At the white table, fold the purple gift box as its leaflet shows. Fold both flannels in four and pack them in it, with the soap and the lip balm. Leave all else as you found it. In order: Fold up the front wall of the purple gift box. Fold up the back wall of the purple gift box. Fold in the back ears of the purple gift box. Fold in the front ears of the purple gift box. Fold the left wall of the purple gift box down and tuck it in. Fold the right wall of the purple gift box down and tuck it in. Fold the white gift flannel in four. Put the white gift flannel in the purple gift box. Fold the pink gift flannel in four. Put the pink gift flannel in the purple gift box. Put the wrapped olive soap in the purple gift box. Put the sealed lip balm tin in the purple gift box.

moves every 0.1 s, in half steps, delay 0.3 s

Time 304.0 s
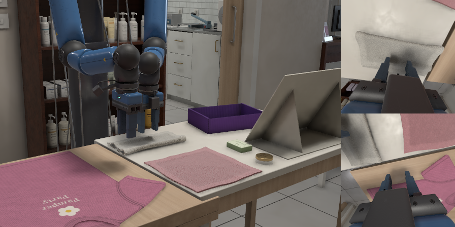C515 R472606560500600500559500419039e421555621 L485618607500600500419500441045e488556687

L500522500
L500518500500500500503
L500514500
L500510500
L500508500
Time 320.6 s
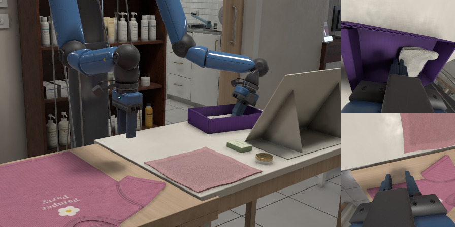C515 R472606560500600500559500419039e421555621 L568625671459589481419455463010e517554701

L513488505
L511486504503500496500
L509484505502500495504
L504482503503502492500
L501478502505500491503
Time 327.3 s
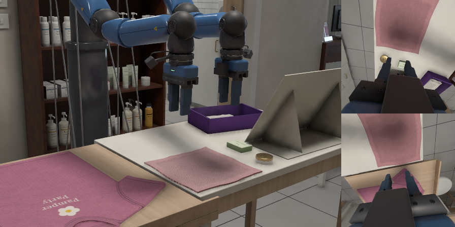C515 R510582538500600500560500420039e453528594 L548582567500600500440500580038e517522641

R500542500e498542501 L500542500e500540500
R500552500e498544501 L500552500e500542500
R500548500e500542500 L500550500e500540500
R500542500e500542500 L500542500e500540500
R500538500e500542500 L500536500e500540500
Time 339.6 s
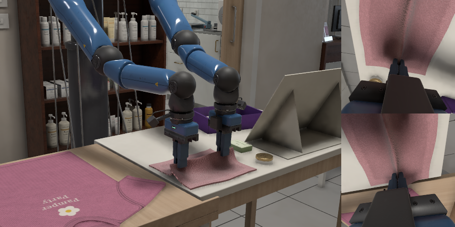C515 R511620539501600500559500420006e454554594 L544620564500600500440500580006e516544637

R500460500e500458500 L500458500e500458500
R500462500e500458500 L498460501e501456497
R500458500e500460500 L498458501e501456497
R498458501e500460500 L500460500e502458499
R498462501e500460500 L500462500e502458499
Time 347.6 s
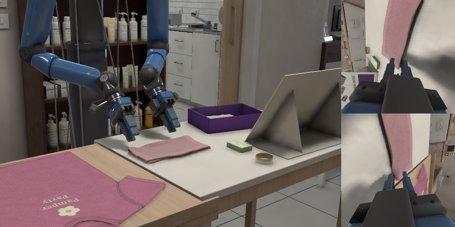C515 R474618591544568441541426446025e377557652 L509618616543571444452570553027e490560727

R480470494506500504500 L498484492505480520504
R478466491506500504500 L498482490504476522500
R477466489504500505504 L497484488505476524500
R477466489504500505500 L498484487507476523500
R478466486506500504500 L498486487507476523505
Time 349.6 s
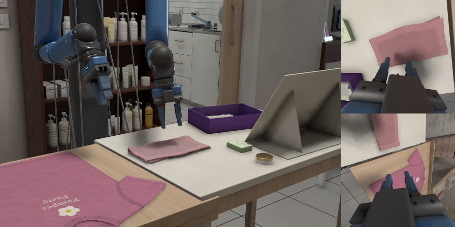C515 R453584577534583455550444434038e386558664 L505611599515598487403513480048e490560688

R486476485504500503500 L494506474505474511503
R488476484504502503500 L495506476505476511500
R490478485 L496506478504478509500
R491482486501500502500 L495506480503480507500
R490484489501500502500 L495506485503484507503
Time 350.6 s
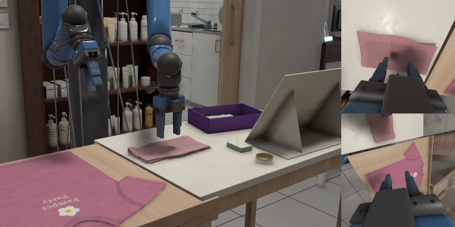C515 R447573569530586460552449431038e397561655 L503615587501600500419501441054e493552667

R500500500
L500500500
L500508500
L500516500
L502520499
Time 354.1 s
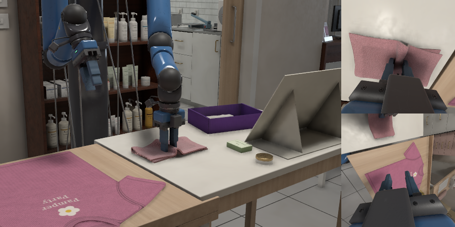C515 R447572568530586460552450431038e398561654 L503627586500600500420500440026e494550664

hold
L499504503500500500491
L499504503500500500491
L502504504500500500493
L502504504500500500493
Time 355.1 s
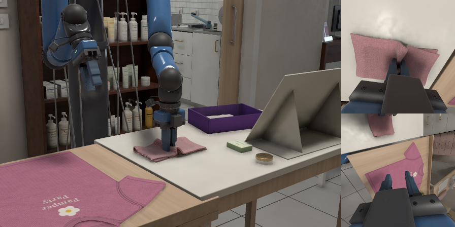C515 R447572568530586460552450431038e398561654 L503627587500600500420500440012e494550664

R500496500 L502500504
R500484500e500484500 L502488504e500484500
R500468500e499466503 L501472502e501464497
R500454500e500456500 L500456500e499456498
R501448502e502458495 L498446501e499458503
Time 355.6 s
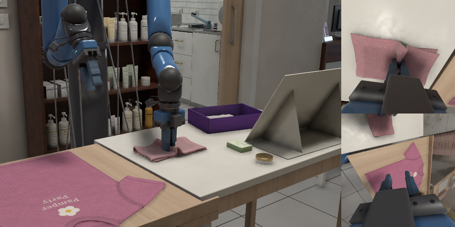C515 R447572568530586460552450431038e398561654 L503627587500600500420500440012e494550664

R501450502e502460495 L499450503e501460502
R500456500e500460500 L501458502e500458500
R500460500e500458500 L500458500e501458497
R500460500e498458501 L499458498e501458497
R500464500e497458504 L500464500e501458497
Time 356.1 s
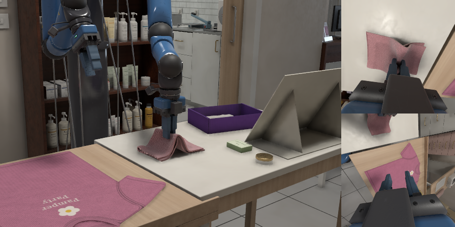C515 R447560568530586460552450431038e398551653 L503615587500600500420500440011e494540665

R500474500e495460509 L500474500e500458496
hold
hold
hold
hold
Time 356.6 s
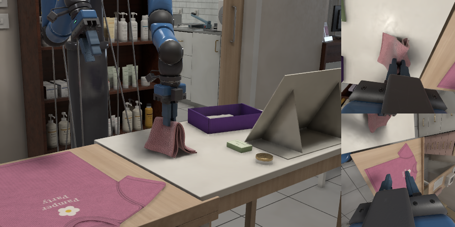C515 R447550568530587460552450431038e398539653 L503605587500600500420500440011e494528664

R500498500
hold
hold
hold
hold
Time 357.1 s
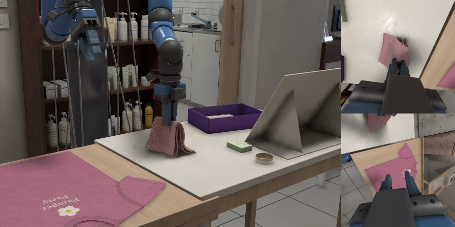C515 R447550568530586460552450431038e398539654 L503605587500600500420500440011e494528664

hold
L501492502
L500484504
L499478507
L500474509500502500500
L501472511
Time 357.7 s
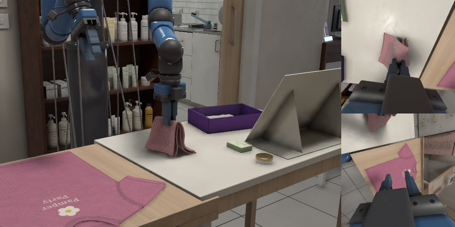C515 R447550568530586460552450431038e398539654 L503605587500600500420500440011e494528664

L502472513500502500500
L502474514
L503476516502504499500
L504480522503504501500
L507482530501504502500
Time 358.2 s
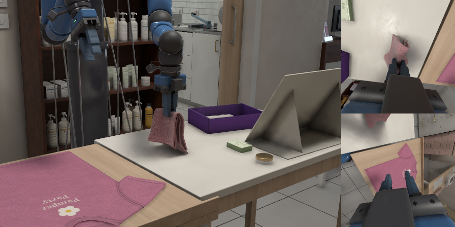C515 R447550568530586460552450431038e398539654 L503598590500600500419500441011e494530669

L512482539500504500500
L516482548500504500500
L520482557500506500500
L522484560500506500500
L521486563500506500500
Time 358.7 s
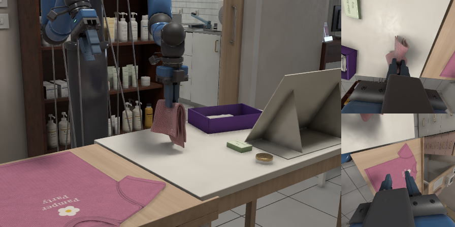C515 R447550568530586460552450431038e398539654 L505592597500600500417500444011e493533676

L522488565502506499500
L522492565502506499500
L520494561500506500500
L519498564500506500500
L518500565502506499500
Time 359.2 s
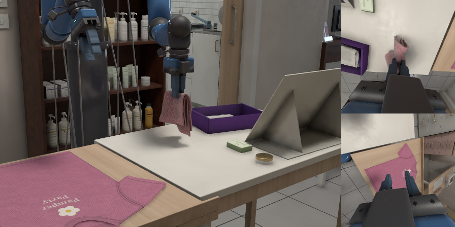C515 R447550568530586460552450431038e398539654 L511588614500600500414500448011e493538691

L517502569502508499500
L517502572500508500500
L515502568500506500500
L512500563500506500500
L511500550
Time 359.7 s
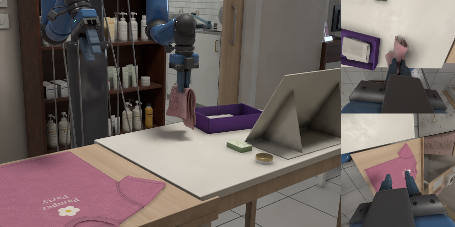C515 R447550568530586460552450431038e398539654 L516587632500600500411500454011e489539706

L508502536502502499500
L504502518502502499500
hold
hold
hold
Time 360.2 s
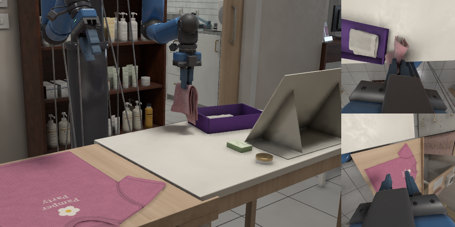C515 R447550568530586460552450431038e398539654 L519588647500600500409500458011e484539718

hold
hold
hold
hold
hold
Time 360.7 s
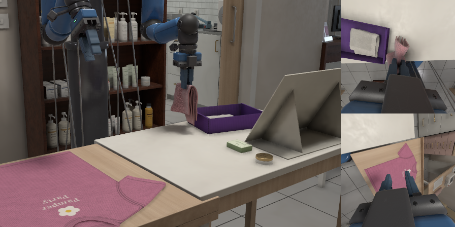C515 R447550568530586460552450431038e398539654 L519588648500600501409500458011e484539718

hold
hold
hold
hold
hold
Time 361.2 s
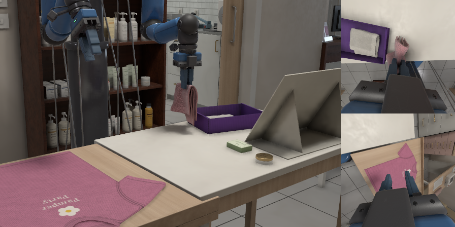C515 R447550568530586460552450431038e398539654 L519588648500600501409500458011e484539718

L506500504
L515500508499500503500
L521502512497500504500
L524504513497500504500
L525506515498500505500
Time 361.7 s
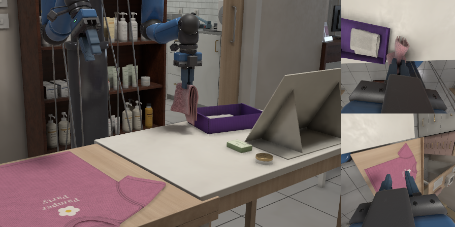C515 R447550568530586460552450431038e398539654 L520588648500600500409500458011e484539718

L527506516498500505500
L529506515496500506500
L529508515497500508500
L529510515497500508500
L529510515495500509500
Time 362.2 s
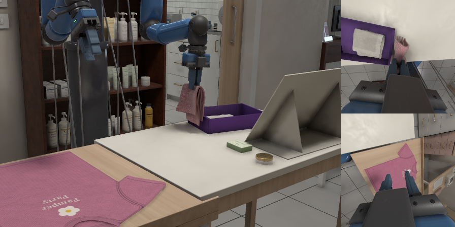C515 R447550568530586460552450431038e398539654 L527589652495600498409494458011e482539717

L529512515494500512500
L527514516494500512500
L527518516495500513500
L527518516495500513500
L527520514493500514500
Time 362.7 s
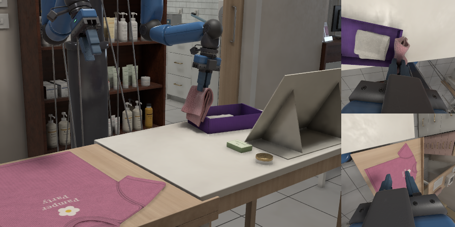C515 R447550568530586460552450431038e398539654 L535593657485599493410484459011e483539713

L526522512493500514500
L526524512494500516500
L524526513493500517500
L524528513493500517500
L523528511493500517500
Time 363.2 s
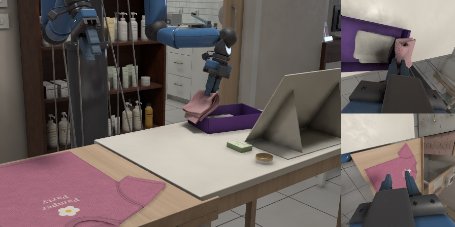C515 R447550568530586460552450431038e398539654 L542599661472595487414469461012e489540708

L520526510494500516500
L520526510494500516500
L520528508493500517500
L520528508493500514500
L520524508495500513500
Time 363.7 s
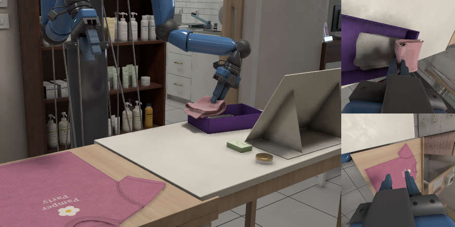C515 R447550568530586460552450431038e398539654 L548606664457588481420452463012e500539704

L520520508495500513500
L517518507494500512500
L517518507494500510500
L520516508495500509500
L522514509496500511500
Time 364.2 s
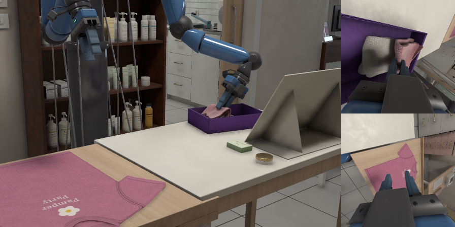C515 R447550568530586460552450431038e398539654 L554613666444579475428439467012e514536701

L520514508498500510500
L517510507497500508500
L512508506498500505500
L508504503499500503500
L504502503
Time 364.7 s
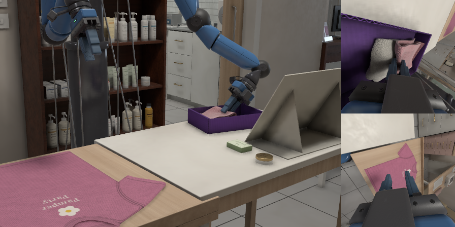C515 R447550568530586460552450431038e398539654 L559618668437572472434431470012e531528699

hold
hold
hold
L500500500502500499510
L500498500501500497516
L500496500500500496500
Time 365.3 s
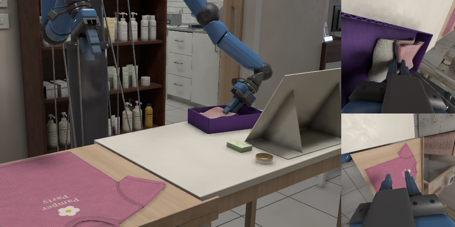C515 R447550568530586460552450431038e398539654 L560619669436571471435430471012e541522698

L501494502502500495518
L506492504
L512490506501500497500
L517486507502500495500
L517486507504500494500
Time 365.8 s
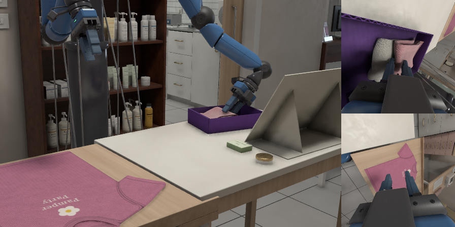C515 R447550568530586460552450431038e398539654 L560618669438573472433432470030e535526699

L516482506505500491500
L510480506504500489505
L505476502505500487500
L502474499507500483507
L499472498510500480500
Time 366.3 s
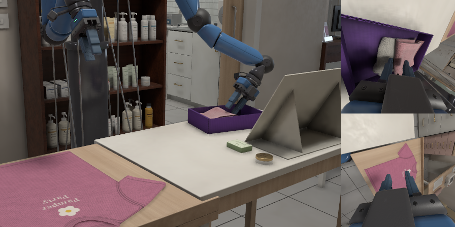C515 R447550568530586460552450431038e398539654 L565614671442577474430437468030e531529700

L499472498509500478503
L498472496509500478500
L497476495509500478500
L495480494509498478500
L493484490508496479504
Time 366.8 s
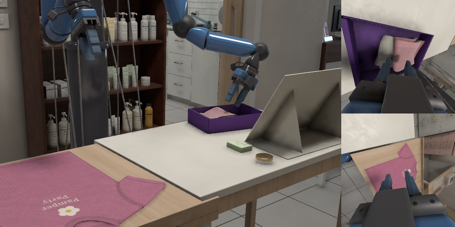C515 R447550568530586460552450431038e398539654 L565607671457588481420452463040e516535702

L490486487506496480500
L486486485506496480500
L483488484507496481500
L481488483505496482504
L480488481505496482500
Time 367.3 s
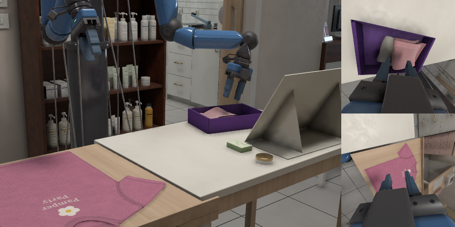C515 R447550568530586460552450431038e398539654 L564601669476596488413473458044e503538703

L480490481506496484500
L482492482505498487500
L484494485503498488504
L486496489502498490500
L491496491501498493500
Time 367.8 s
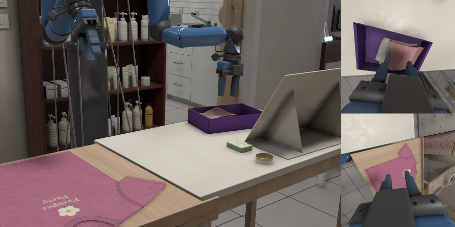C515 R447550568530586460552450431038e398539654 L559598664494600493412491454048e492539706

L496498495
hold
L500500500
hold
L499498498500500500503
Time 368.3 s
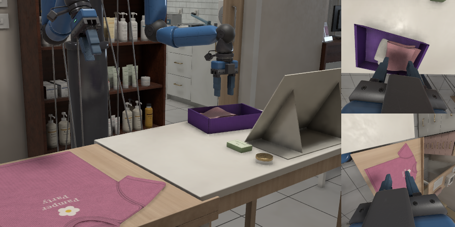C515 R447550568530586460552450431038e398539654 L556597661502600495412500452052e488540709

L499496489502492499500
L499494480502486499505
L498492472502480499500
L498490468502476499508
L500488462502474499500
L500486458502470499500
L499486456503468496500
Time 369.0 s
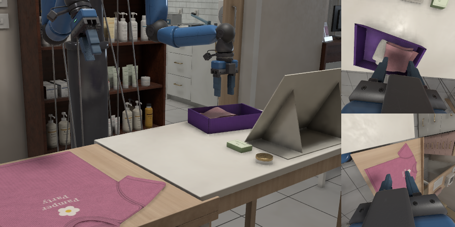C515 R447550568530586460552450431038e398539654 L556596657503600497417501444057e490540707

L498486454503468496505
L498486454502466499500
L500488453502466499500
L502488453501466497500
L501488455501466497505
